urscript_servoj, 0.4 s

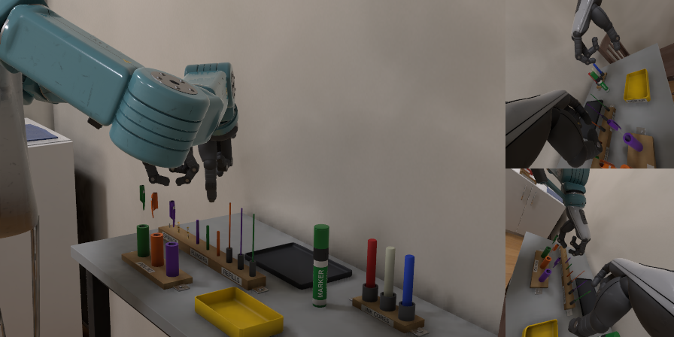R joints 41 64 -54 124 61 -48 7, 410 -195 1001, 7 8 -99, 67 74 10, 41, tips 15 4 124, 16 77 109, 7 44 74. L joints 53 24 -77 109 27 -62 40, 420 -29 953, 7 -8 -99, -71 69 -11, 4, tips 18 -33 106, 19 -59 108, 7 -44 68. Torso joints 403. Base. Camera -284 -1341 1384, 54 80 -26, 83 -55 1
servoj([0.7197, 1.1255, -0.9460, 2.1677, 1.0702, -0.8322, 0.1189]) # right
rq_move(146) # right
set_thumb([0.015, 0.004, 0.124]) # right
set_index([0.016, 0.077, 0.109]) # right
set_middle([0.007, 0.044, 0.074]) # right
servoj([0.9191, 0.4196, -1.3380, 1.9074, 0.4794, -1.0748, 0.6911]) # left
rq_move(245) # left
set_thumb([0.018, -0.033, 0.106]) # left
set_index([0.019, -0.059, 0.108]) # left
set_middle([0.007, -0.044, 0.068]) # left
set_torso([0.403])
set_base([0.000, 0.000, 0.0000])

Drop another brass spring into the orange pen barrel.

servoj([0.7315, 1.1280, -0.9702, 2.1632, 1.0630, -0.8178, 0.1247]) # right
rq_move(209) # right
set_thumb([0.016, 0.022, 0.107]) # right
set_index([0.017, 0.063, 0.108]) # right
set_middle([0.007, 0.043, 0.074]) # right
servoj([0.9918, 0.6305, -1.3226, 1.8021, 0.7813, -0.8257, 0.3899]) # left
rq_move(243) # left
set_index([0.018, -0.061, 0.108]) # left
set_middle([0.007, -0.044, 0.073]) # left
set_base([0.000, 0.000, 0.0002])
